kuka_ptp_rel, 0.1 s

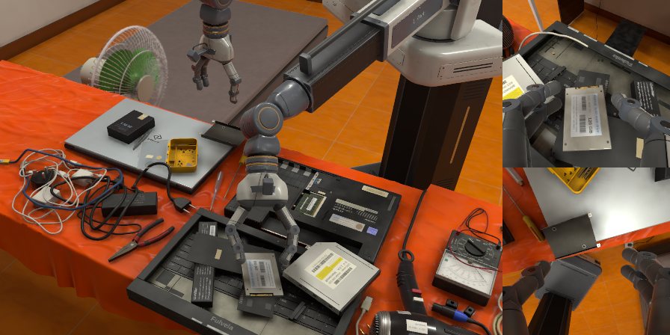R joints -27 89 186 0 -90 86, 588 104 858, -1 -1 -100, 51 -86 0, 87, tips 0 -53 145, 12 51 147, -12 51 147. L joints 26 77 199 -44 -51 160, 643 606 802, 21 70 -69, 96 -27 2, 61, tips 0 40 145, 12 -38 146, -12 -38 146. Torso joints 602. Camera 879 1201 1497, -26 -75 -61, -95 31 2

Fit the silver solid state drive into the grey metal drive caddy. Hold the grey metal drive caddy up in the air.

R: PTP_REL {A1 0.01, A2 -0.32, A3 1.0, A4 0.04, A5 0.23, A6 3.96}
R: GRIP(86.9)
L: GRIP(61.4)
